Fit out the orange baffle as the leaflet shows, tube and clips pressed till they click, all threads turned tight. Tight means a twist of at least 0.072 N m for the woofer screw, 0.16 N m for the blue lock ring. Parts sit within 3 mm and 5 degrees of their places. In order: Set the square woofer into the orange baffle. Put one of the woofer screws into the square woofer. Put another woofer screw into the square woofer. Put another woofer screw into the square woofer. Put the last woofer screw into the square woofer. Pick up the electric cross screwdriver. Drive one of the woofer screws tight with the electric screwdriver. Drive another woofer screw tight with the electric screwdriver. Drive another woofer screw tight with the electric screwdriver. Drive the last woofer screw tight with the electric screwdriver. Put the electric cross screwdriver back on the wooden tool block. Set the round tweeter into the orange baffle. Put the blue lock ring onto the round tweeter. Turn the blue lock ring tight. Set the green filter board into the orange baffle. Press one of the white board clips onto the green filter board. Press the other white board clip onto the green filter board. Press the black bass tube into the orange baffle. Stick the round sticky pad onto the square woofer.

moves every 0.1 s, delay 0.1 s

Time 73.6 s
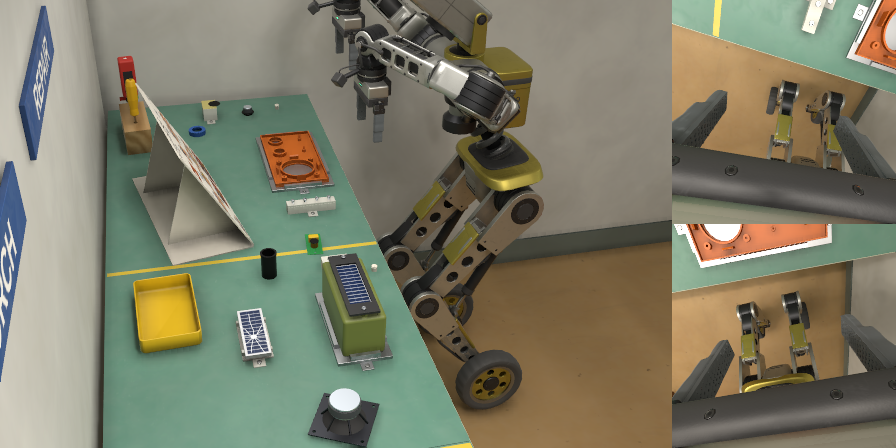C532 R512703765500600500472500596110e517662836 L525715689500600500472500596110e578671642

hold
R500498500 L500498500
R500494500e500493500 L500493500e500493500
R500487500e500486500 L500487500e500486500
R500482500e500481500 L500482500e500481500
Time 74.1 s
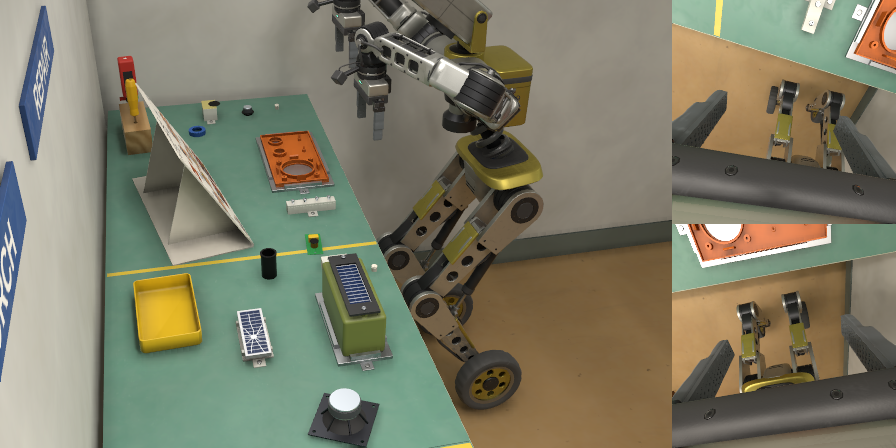C532 R512701765500600500472500596110e517660836 L525713689500600500472500596110e578670642

R500477500e500479500 L500477500e500479500
R500474500e500478499 L500474500e500477501
R500475500e501478499 L500475500e500478501
R500478500e501479500 L500478500e500480500
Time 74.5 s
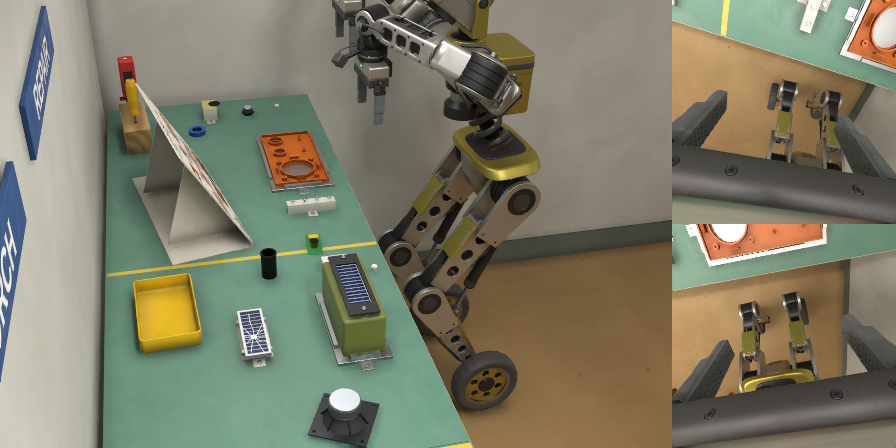C532 R512690765500600500472500596110e518651836 L525703689500600500472500596110e578661642

R500481500e500480500 L500482500e500481500
R500482500e499481500 L500482500e500481500
R500481500e499481500 L500480500e500480500
R500480500e500480500 L500480500e500480500
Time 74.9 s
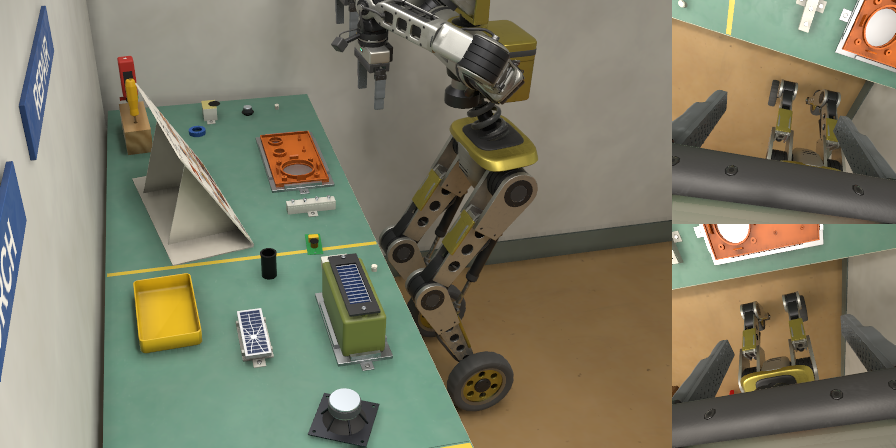C532 R512681765500600500472500596110e518642836 L525694689500600500472500596110e578652642

R500480500e500480500 L500481500e500480500
R500480500e500480500 L500480500e500480500
R500480500e500480500 L500480500e500480500
R500480500e500480500 L500480500e500480500
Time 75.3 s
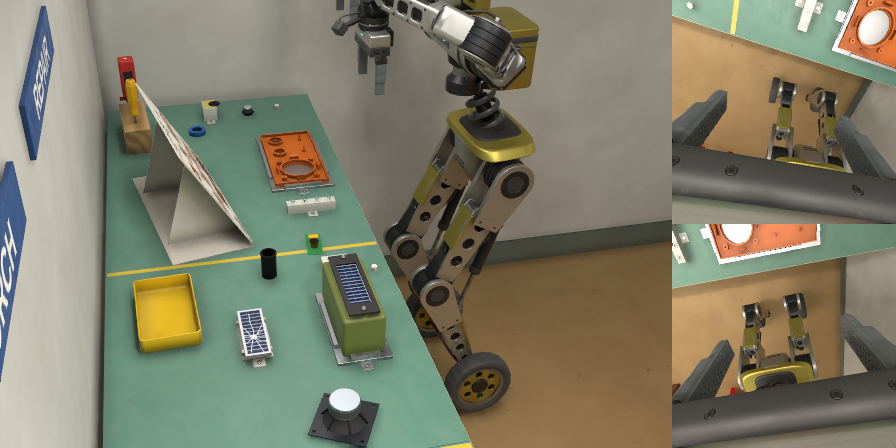C532 R512672765500600500472500596110e518634836 L525685689500600500472500596110e578643642

R500480500e500480500 L500480500e500480500
R500483500e500481501 L500483500e500481499
R500489500e499483501 L500488500e500483499
R500495500 L500495500
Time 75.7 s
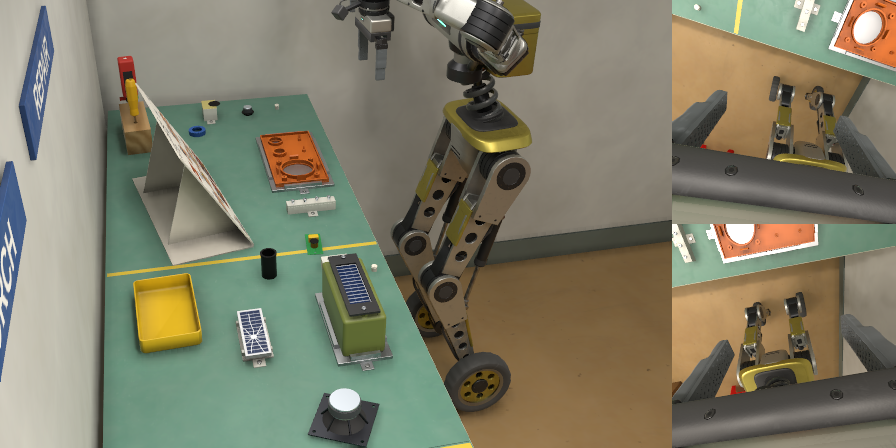C532 R512664765500600500472500596110e518625836 L525677689500600500472500596110e578634642

hold
hold
hold
hold
hold
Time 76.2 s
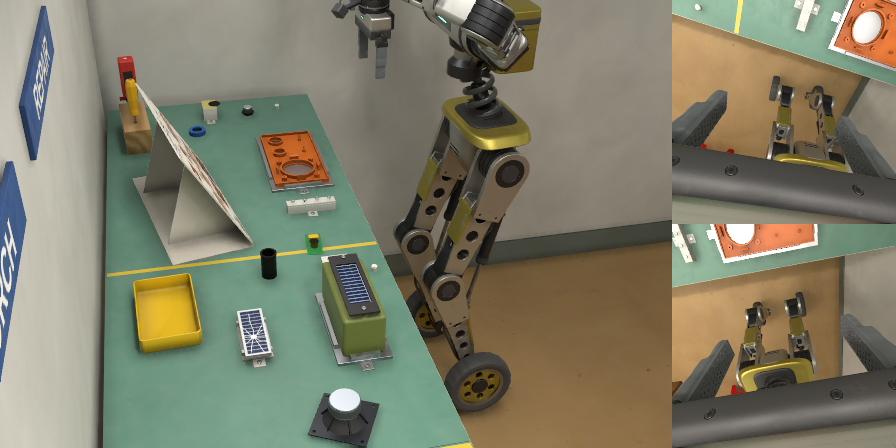C532 R512664765500600500472500596110e517623836 L525676689500600500472500596110e578632642

B497500505
B490500517
B481499531
L503499499 B473499543
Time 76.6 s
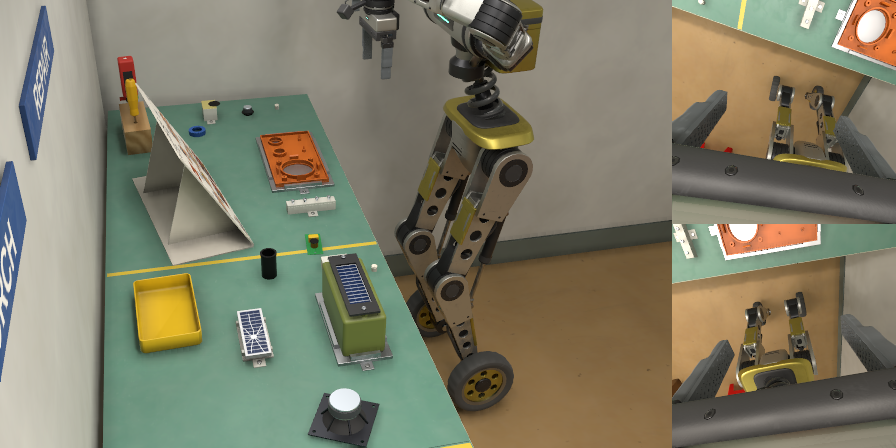C532 R514664763500600500469500595110e518623835 L530676688500600500469500595110e582632642

R502499500 B467499554
B462498563
R501500499 B458497569
B455497572
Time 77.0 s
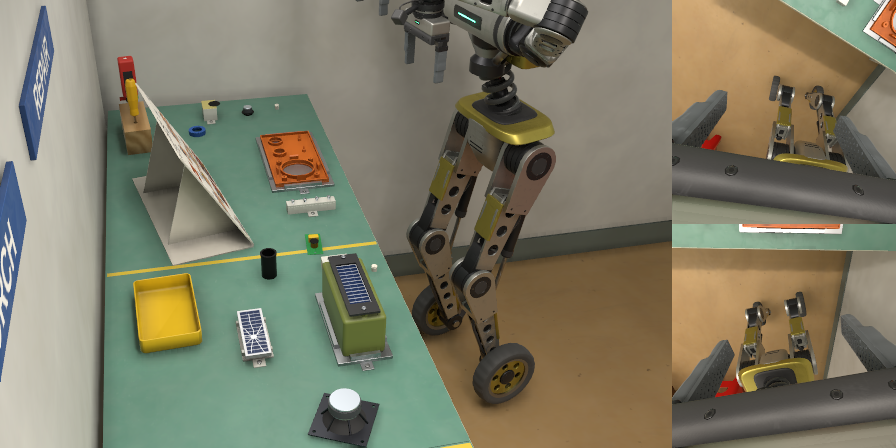C532 R529664754500600500453500588110e520622826 L558676682500600500453500588110e615632646

B455497573
B457497571
R499500500 L500500500 B460497567
B464498560
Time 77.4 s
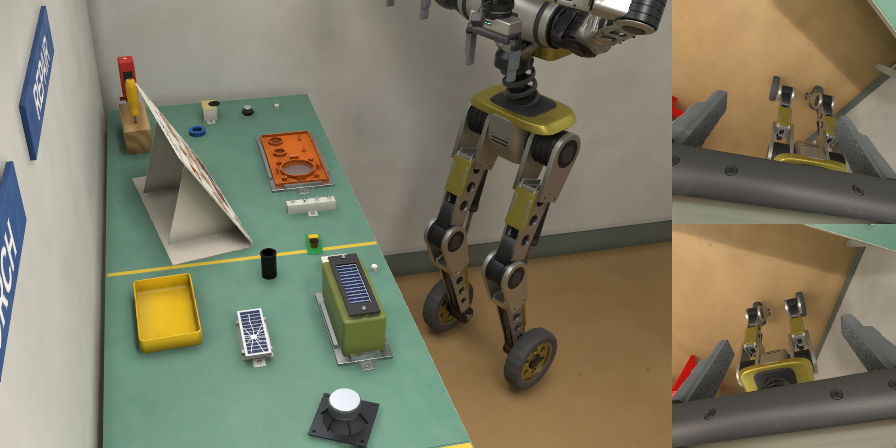C532 R551664747500600500435500576110e525622814 L594676683500600500434500575110e658632660

B469499550
R499500500 L499500500 B476499539
L498500500 B484499526
B493500512
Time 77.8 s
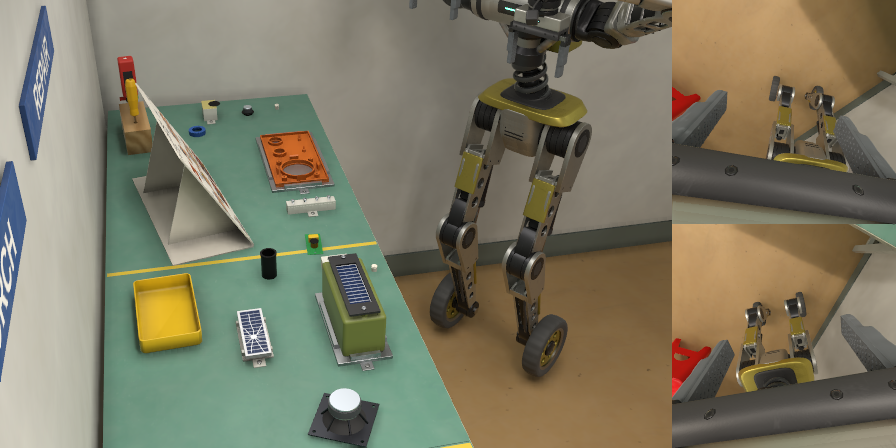C532 R565664745500600500425500566110e530622807 L617676688500600500424500565110e686633676

R498500500 L497500499 B501500504
B509500504
B516500509
B523501515
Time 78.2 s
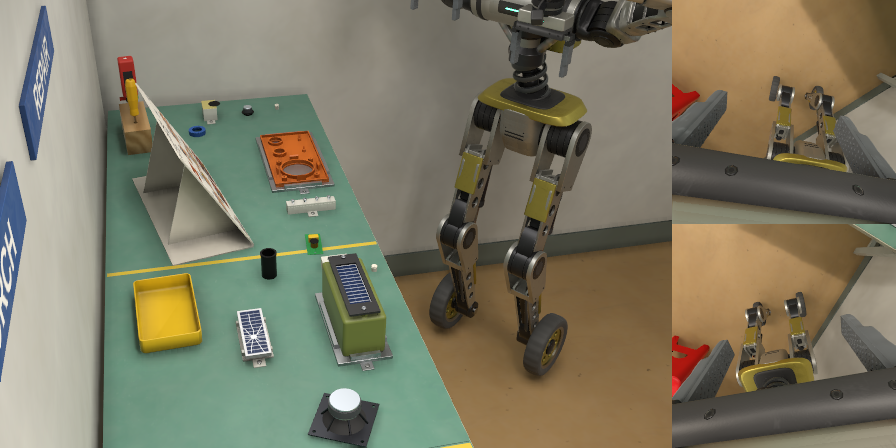C532 R564664743500600500423500564110e530622805 L618676687500600500423500564110e688632677

L500501499 B529501519
B535501523
B542501526
B548501530
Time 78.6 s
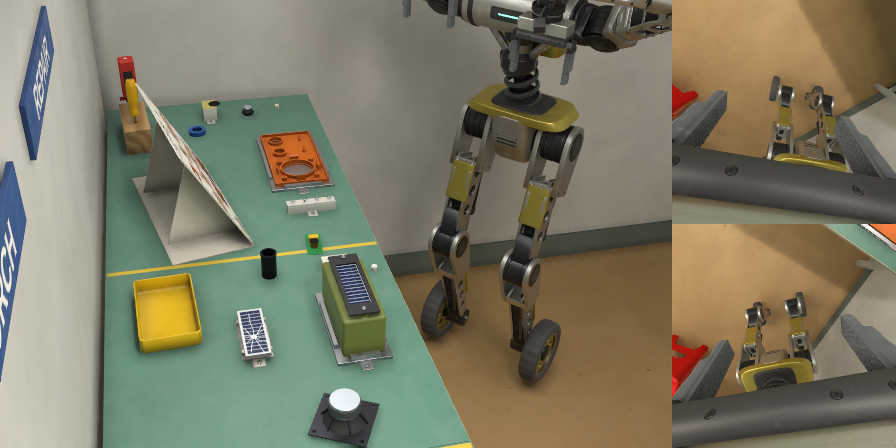C532 R559664727500600500419500559110e521622789 L616676675500600500419500559110e687632670

B553501533
B557502536
L501500500 B561503539
B564503541
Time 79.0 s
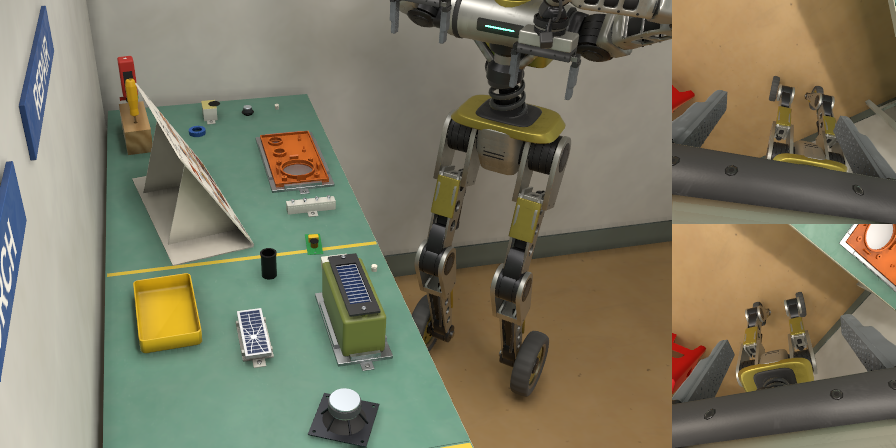C532 R550664695500600500413500549110e504622749 L613676650500600500413500549110e684632654

B567502543
B569502544
B570503544
R501500499 B571503544
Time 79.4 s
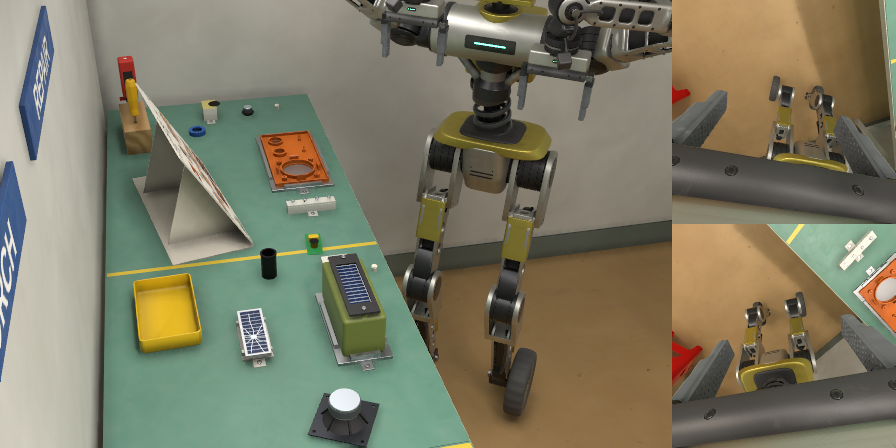C532 R545664664500600500408500538110e495622718 L613676627500600500407500538110e683632641

B571503544
B569503544
B567503543
B565503541
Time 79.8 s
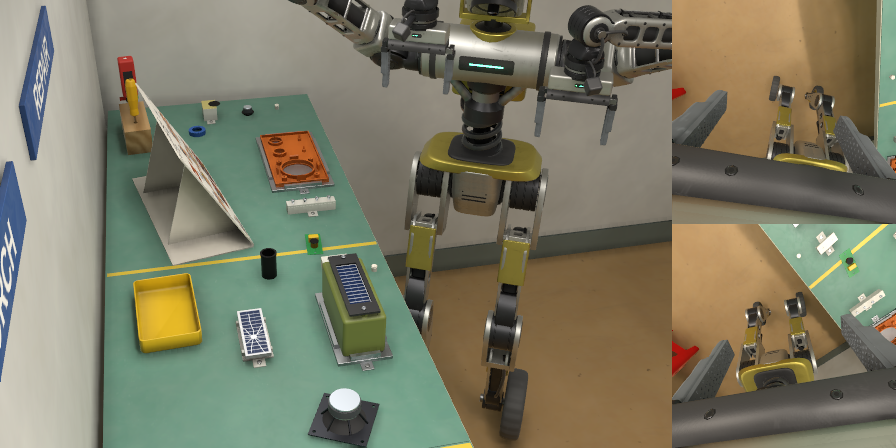C532 R544664627500600500403500526110e487622674 L617676600500600500403500525110e684632623

B562502539
B558502537
R500500501 B553502534
B548501530
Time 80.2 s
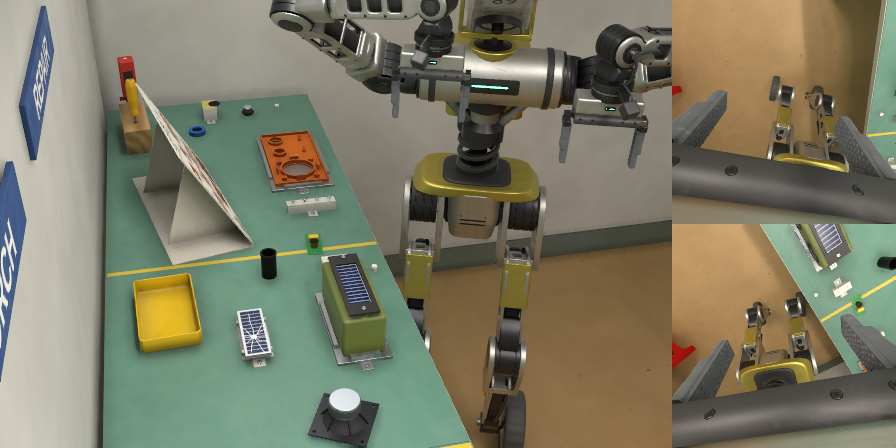C532 R548664595500600500401500514110e486622634 L623676577500600500401500513110e688632607

B543501527
R499500501 B537501523
B530500519
B523500515
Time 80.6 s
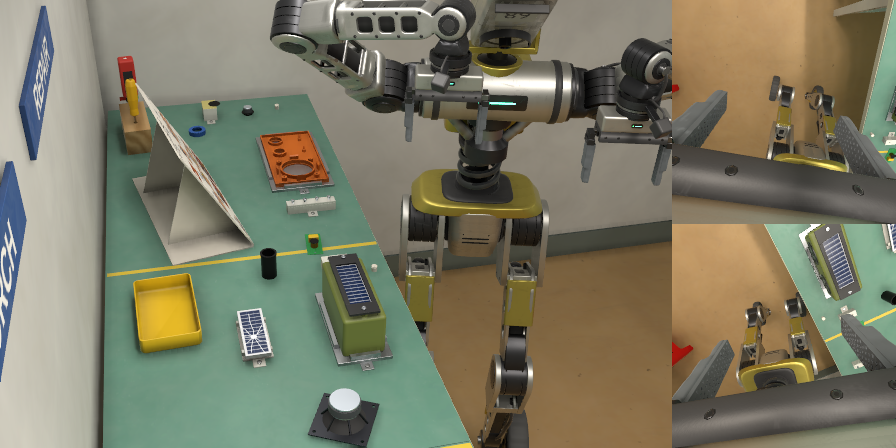C532 R552664575500600500400500506110e487623606 L629676561500600500400500505110e691632597

L499499501 B516500511
B509500506
hold
hold
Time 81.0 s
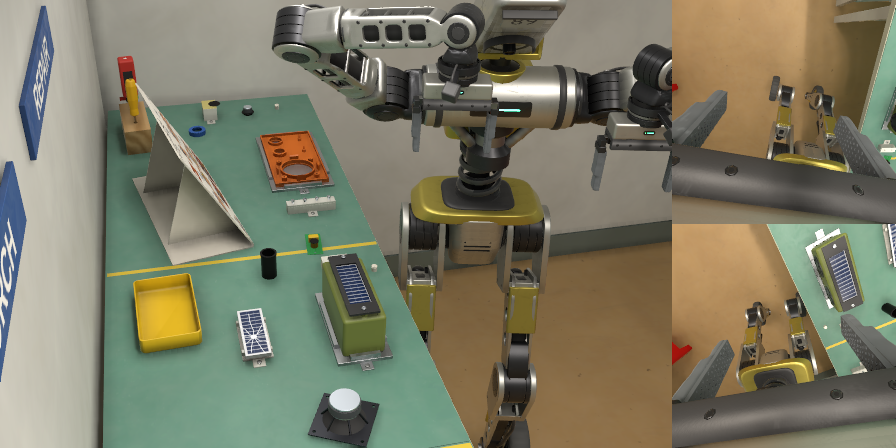C532 R554664568500600500400500503110e489623595 L631676556500600500400500503110e692632593

R496508496500501500500
R491517488500502500496
R484528480500503500500
R479536475500503500497
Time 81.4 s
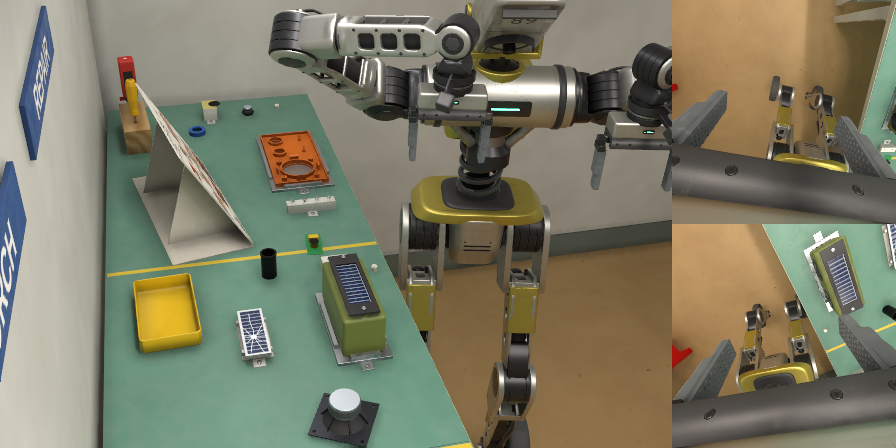C532 R551669565500600500400500505106e487625594 L631676557500600500400500503110e692632593

R477542472500504500500e486521496
R476544470500504500497e488521496
R475544470499504500500e489522495
R475544470499505500497e490522495
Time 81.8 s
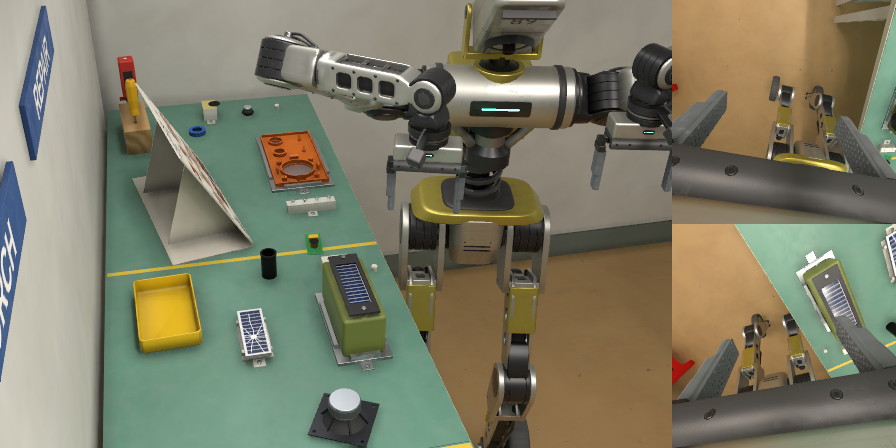C532 R541688552500600501401500511100e481634592 L631676557500600500400500503110e692632593

R475544470499505500500e493522494
R476545469500505500497e496520493
R476545469500504500500
R476544470499504500497
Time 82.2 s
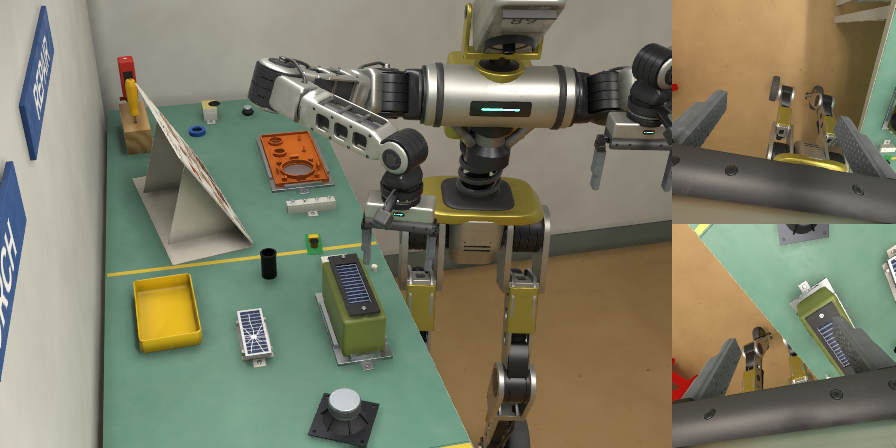C532 R530708539501600501402500518094e478644589 L631676557500600500400500503110e692632593

R475545471499505500500
R476545470499505500497
R477545470499504500500
R478545471499504500497
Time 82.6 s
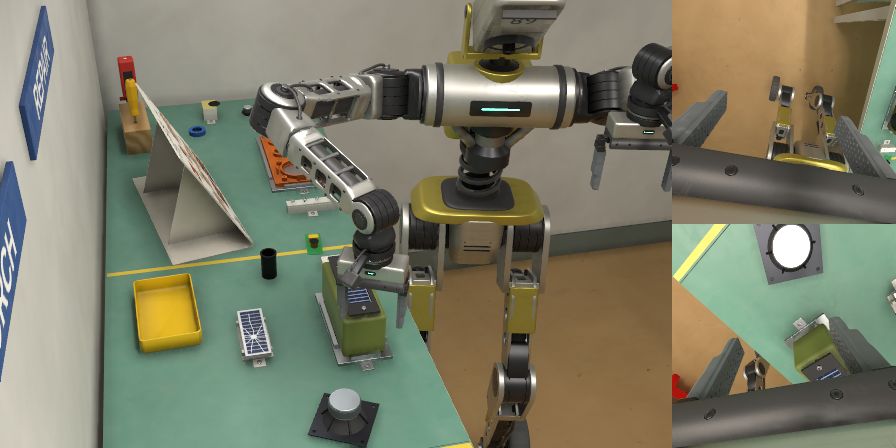C532 R519728526501600501403500525088e479654584 L631676557500600500400500503110e692632593

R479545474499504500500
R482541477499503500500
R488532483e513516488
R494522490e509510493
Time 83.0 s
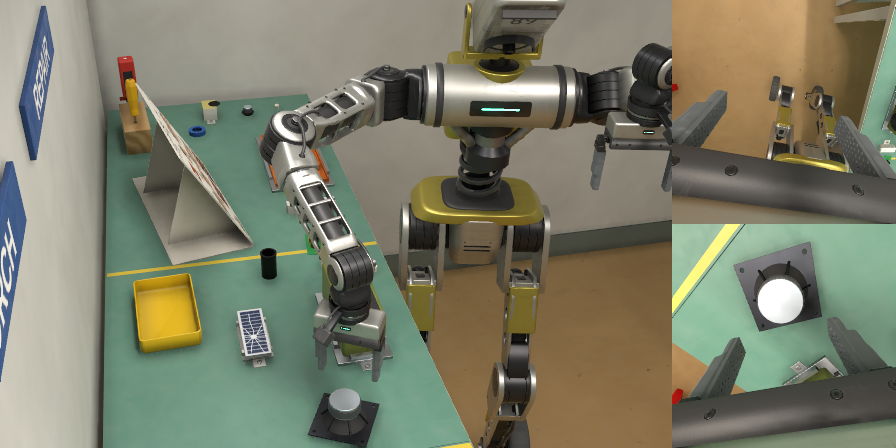C532 R510747516500600501405500530085e484665578 L630676557500600500400500503110e692632593

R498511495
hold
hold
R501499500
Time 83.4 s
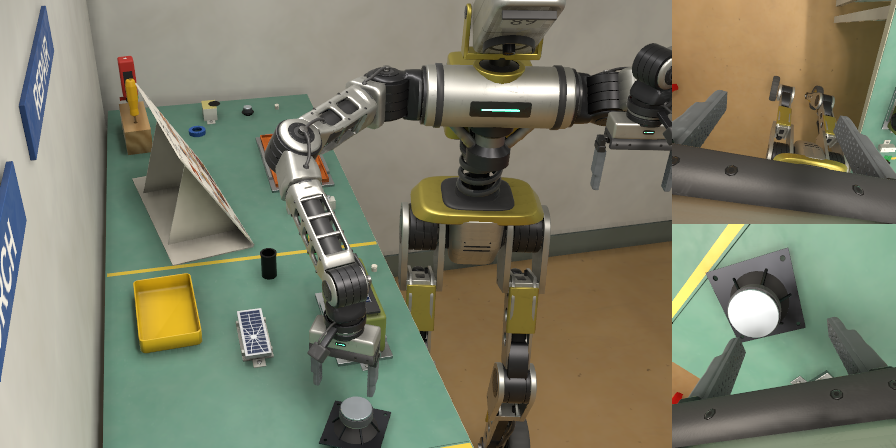C532 R509751514501600500405501530085e486668576 L631676557500600500400500503110e692633593

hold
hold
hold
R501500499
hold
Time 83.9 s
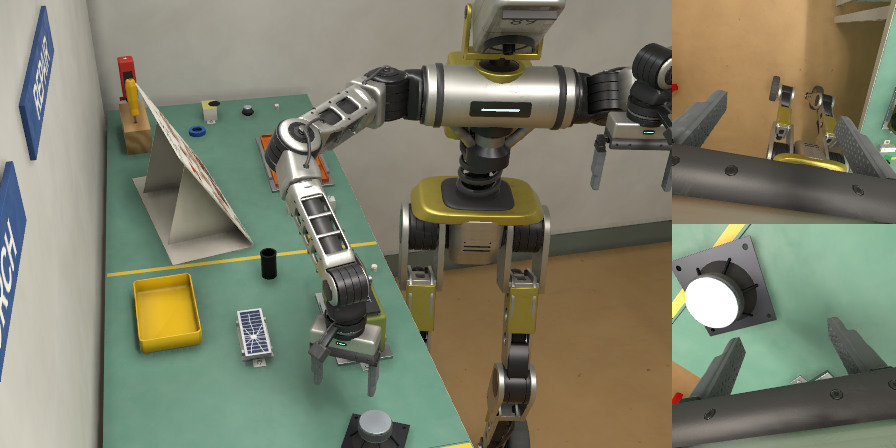C532 R509751514501600500405501530085e486668576 L631676557500600500400500503110e692632593

hold
hold
R507498494500496500500
R514497486500490500500
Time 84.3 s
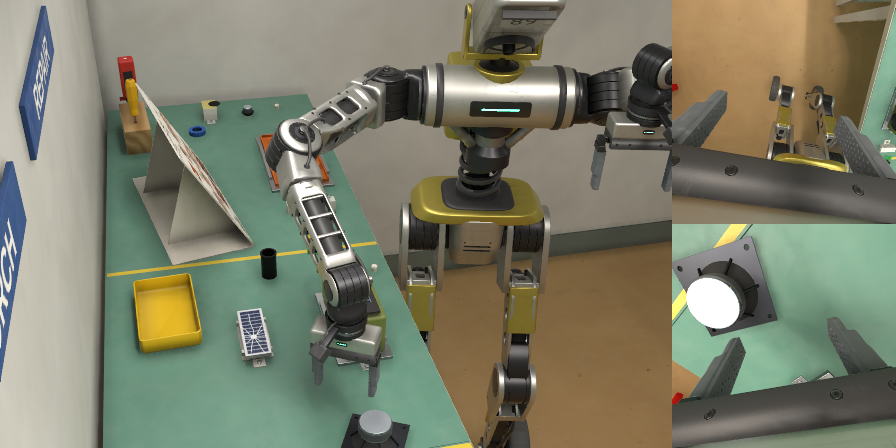C532 R510751513500600500404501529085e486668576 L630676557500600500400500503110e692633593

R522497479500484501500
R525498475500482501500
R522501479500488500500
R514504486500495500500
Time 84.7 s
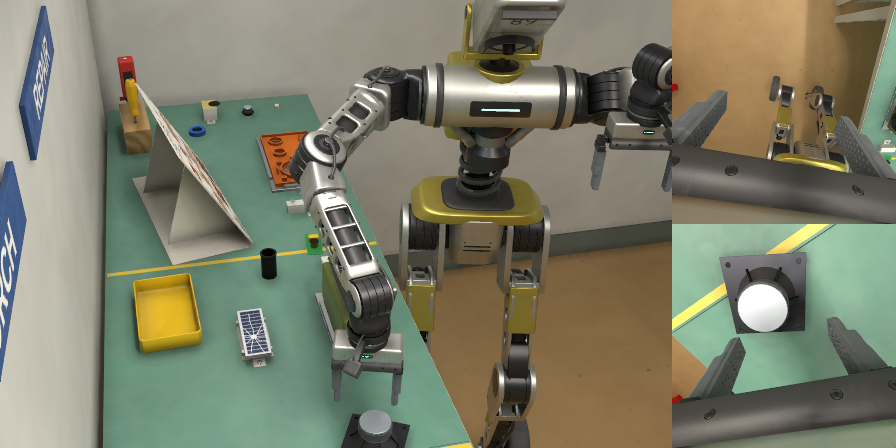C532 R519750504500600500400500507085e497671570 L631676557500600500400500503110e692632593

R507504493
hold
R500500500
hold
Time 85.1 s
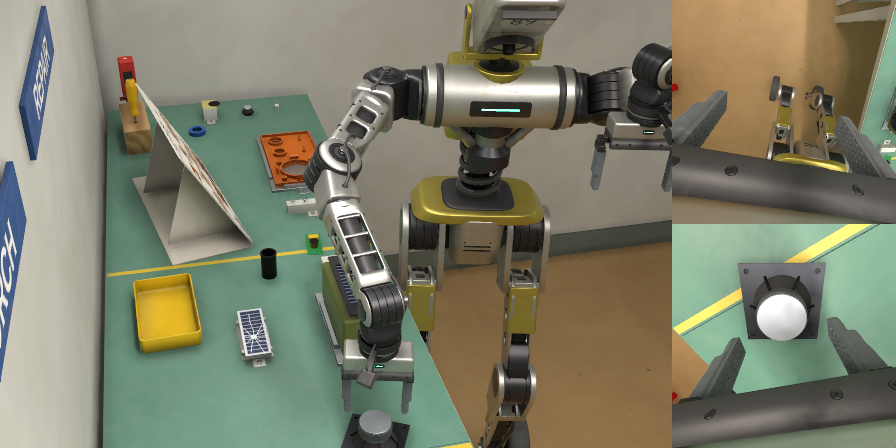C532 R522751501500600500400500504085e503674567 L631676557500600500400500503110e692632593

hold
hold
R500505497
R500511494
R500517494
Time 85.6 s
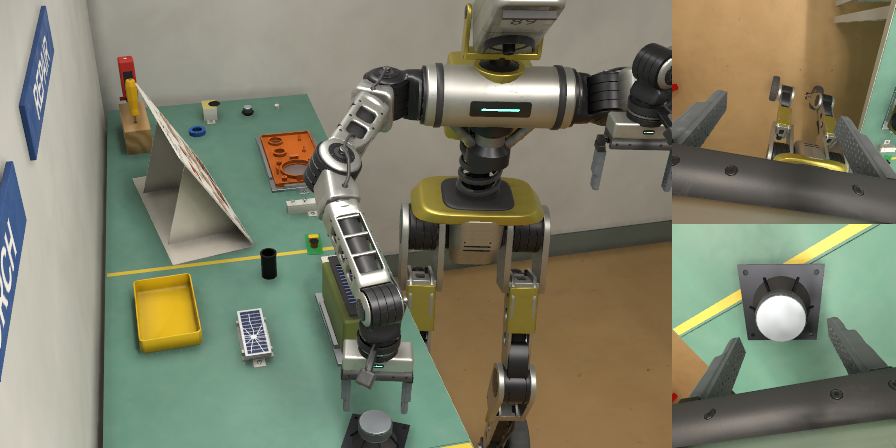C532 R522752501500600500400500505085e504674567 L631676557500600500400500503110e692632593

R500520495
R500518497
R500514499
R500508500
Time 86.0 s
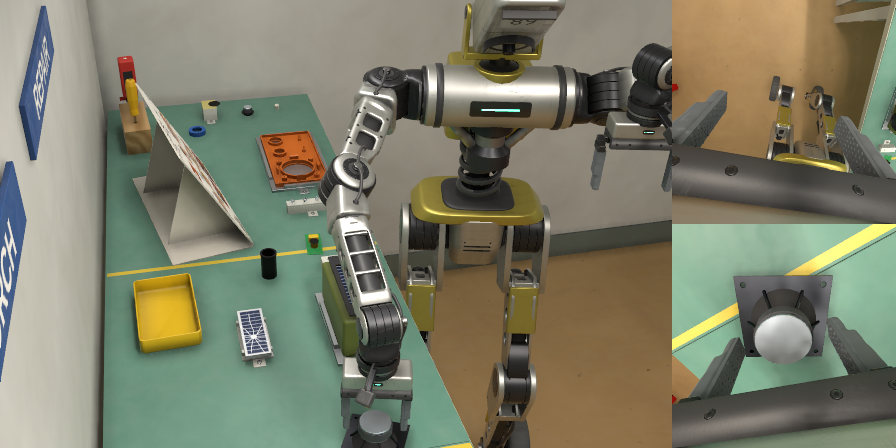C532 R522759499500600500400500505085e510681566 L631676557500600500400500503110e692633593

hold
R500500500
R500500500500500500460
R499500500500500500460
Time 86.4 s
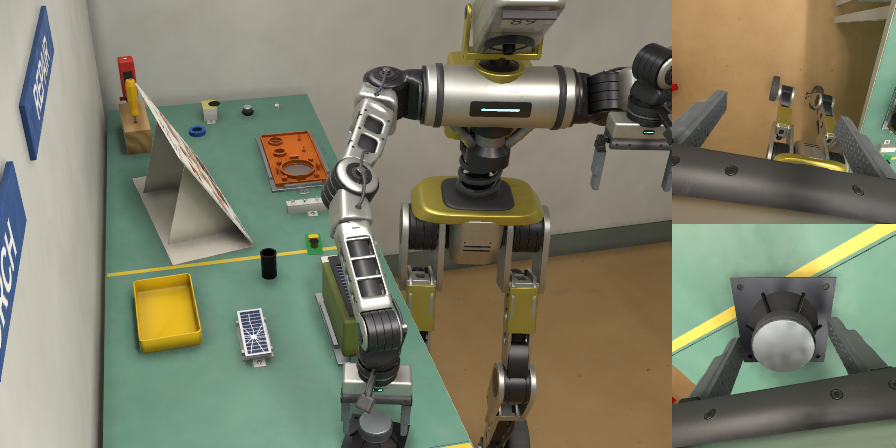C532 R522762499500600500400500504085e511682566 L631676557500600500400500503110e692633593

R500500500500500500460
R500500500500500500490
R500500500500500500490
R500500500500500500490
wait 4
R501491502
R505482505
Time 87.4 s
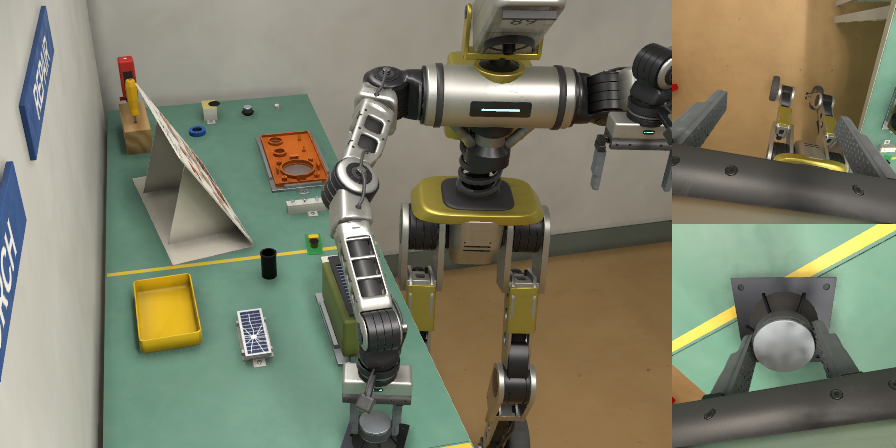C532 R522761499500600500400500504056e511682566 L631676557500600500400500503110e692633593

R515474512
R526471522
R532473531
R534476537
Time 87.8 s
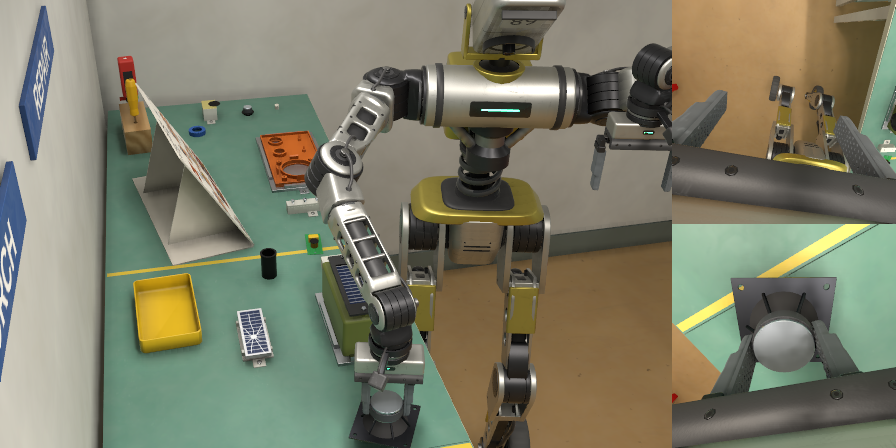C532 R528752504500600500400500504056e503673567 L630676557500600500400500503110e692633593

R531478541e487474506
R527479544e487475508
R522481548e485479510
R516482550e485481511
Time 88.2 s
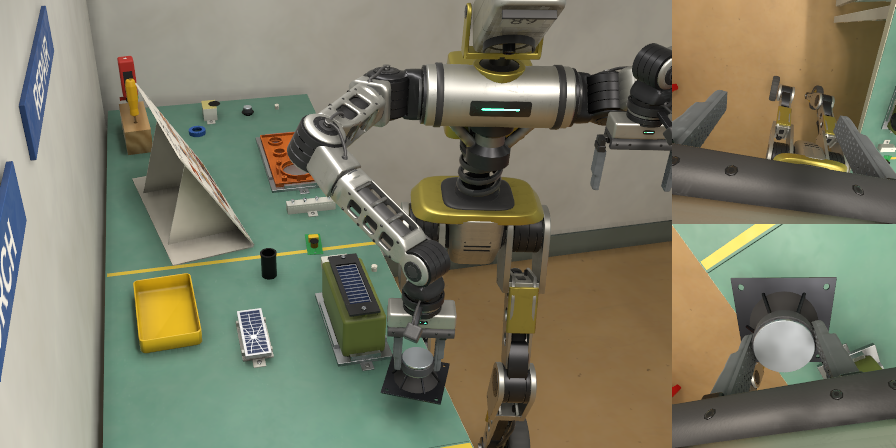C532 R542743522500600499400500504056e496661571 L631676557500600500400500503110e692632593

R511482548e485483512
R508484544e487486511
R504489533e492489508
R502492522e494494506
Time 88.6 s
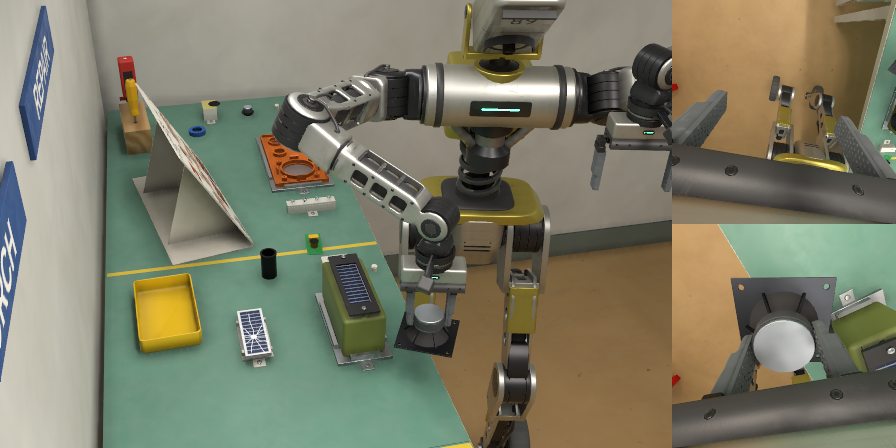C532 R547736542500600499400500504056e489654576 L631676557500600500400500503110e692632593

R501495511e497498503
hold
R500499500
hold
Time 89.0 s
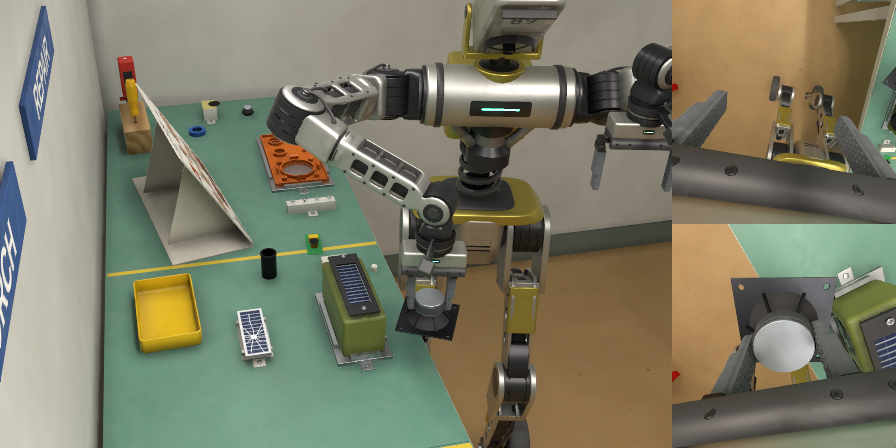C532 R548734548500600500400500505056e487652577 L631676557500600500400500503110e692632593

hold
hold
B501500505
B501500518
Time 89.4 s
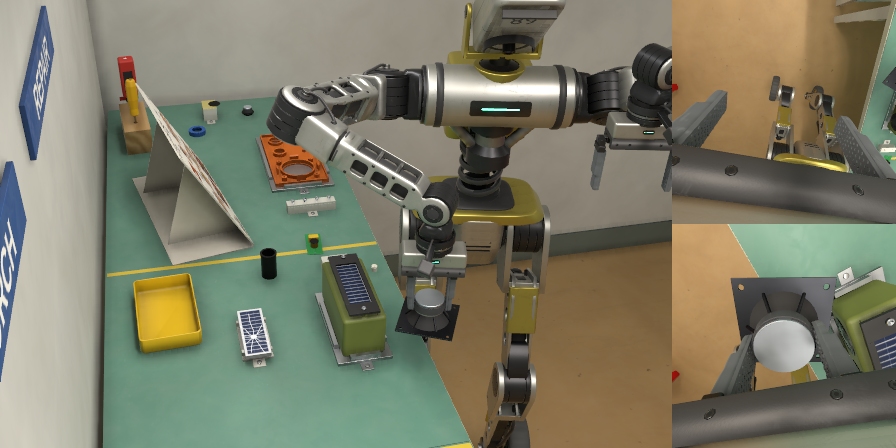C532 R548734548500600500400500504056e488653577 L631676557500600500400500502110e692632593

L501500500 B500500536
R502498500 B500500551
B500500558
L501500501 B500500558
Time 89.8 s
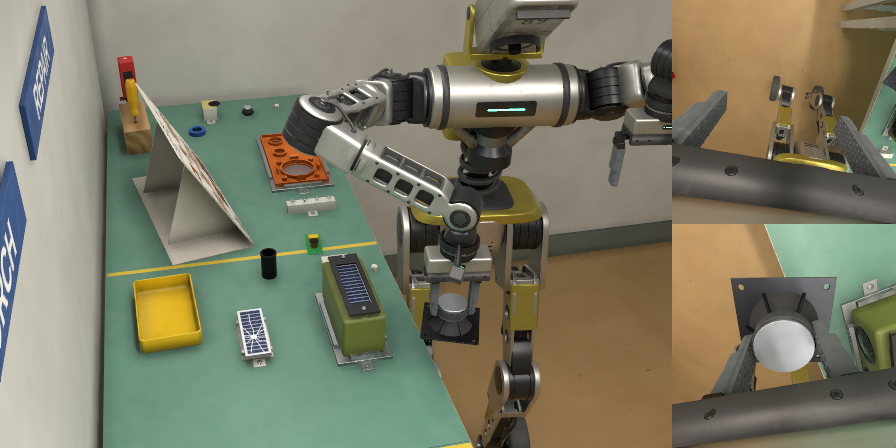C532 R563734544500600500401500490056e499653564 L643676564500600500401500488110e699632609

B500500551
B500500538
L499500500 B500500520
R499499500 L499500499 B497500505
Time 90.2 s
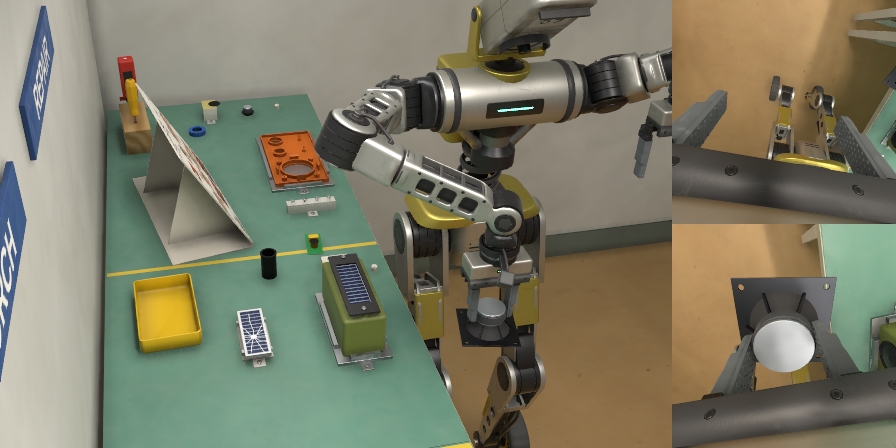C532 R575734542500600500402500478056e508653555 L653676572500600500403500477110e703633621

R498499500 L498500499 B492500499
B484500499
B476500500
B467500500
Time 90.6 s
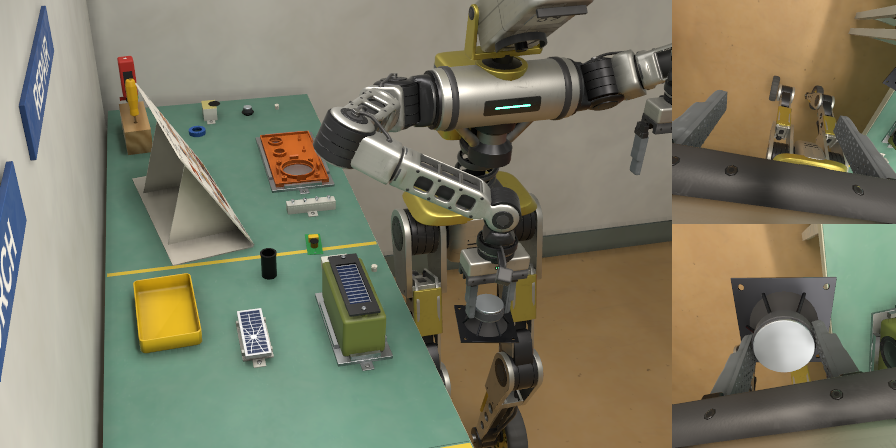C532 R574735546500600500402500478056e508653557 L651676576500600500403500477110e702632625

B460500500
B454500500
B449500500
B444500499
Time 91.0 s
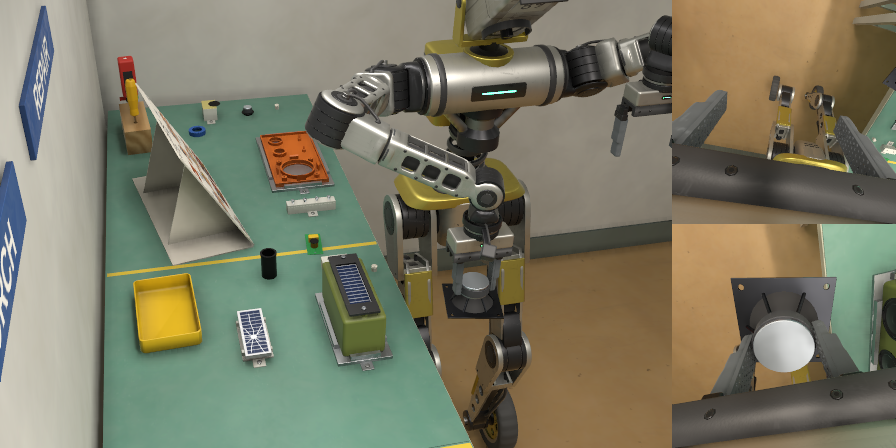C532 R569735564500600500402500478056e504653574 L647676594500600500403500477110e698632642

B439500499
B435500500
B433500500
B431500500
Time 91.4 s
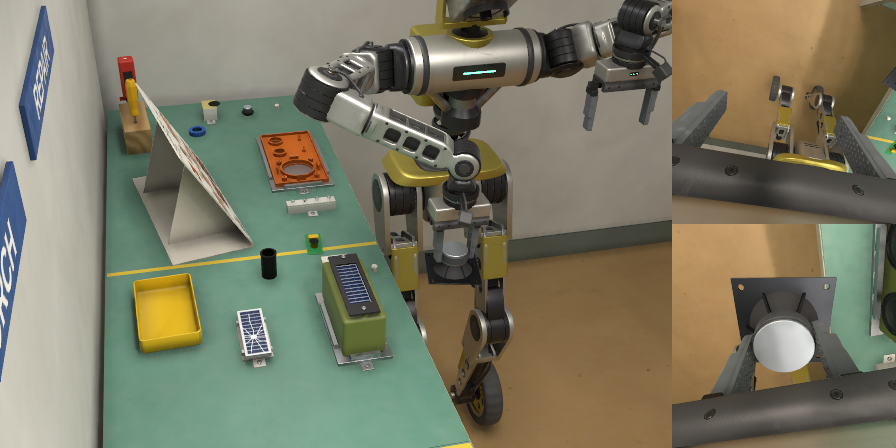C532 R563734591500600500402500479056e498653600 L641676621500600500403500477110e692632668

B430500499
B431500499
B432500500
B434500500
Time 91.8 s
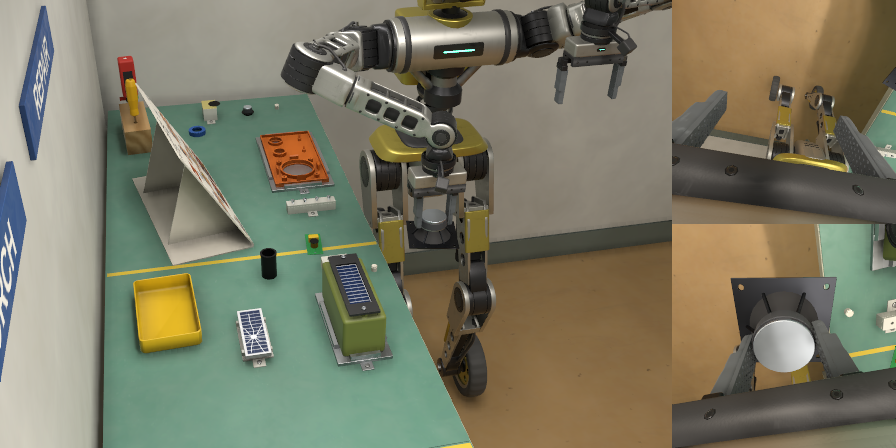C532 R556734621500600500402500479056e491653630 L633676651500600500403500477110e685632697

B437500500
B441500500
B445500500
B450500499
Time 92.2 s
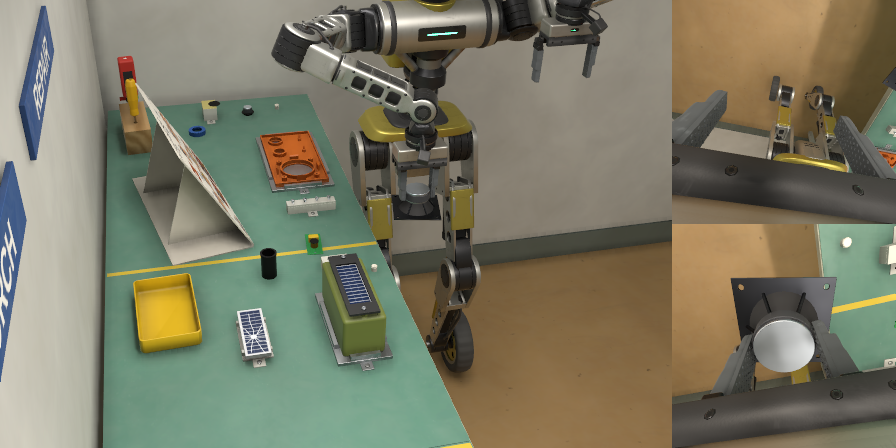C532 R550734648500600500402500479056e484653658 L627676678500600500403500477110e678632725

B457500499
B464500500
B471500500
B478500500
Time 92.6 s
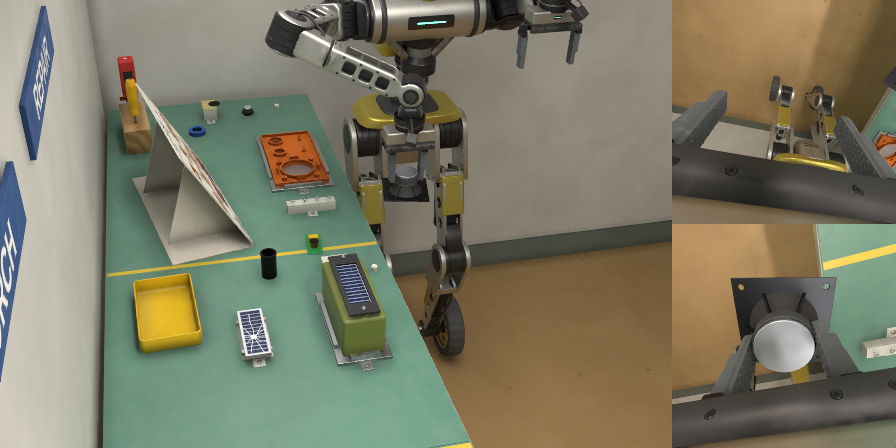C532 R545734666500600500402500479056e480653677 L623676695500600500403500477110e674632744

B486500500
hold
B500500494
B501500484
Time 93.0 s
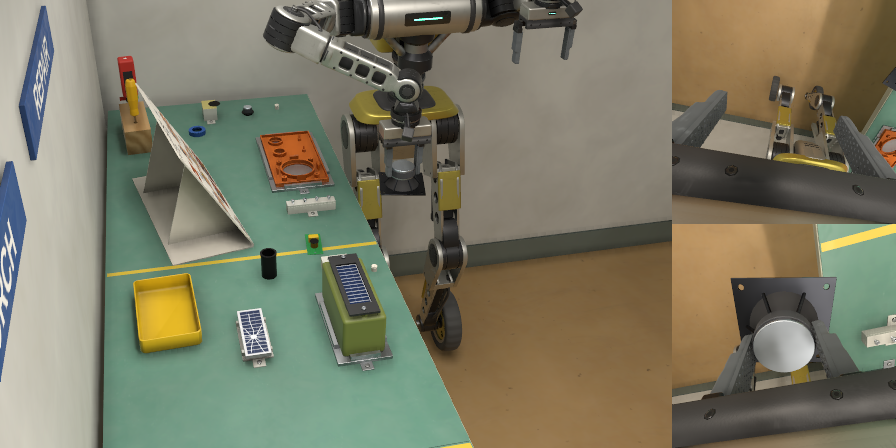C532 R544734671500600500402500479056e478653683 L622676700500600500403500477110e672632750

B500500472
B499500461
B499500450
R499499500 L499500499 B499500442
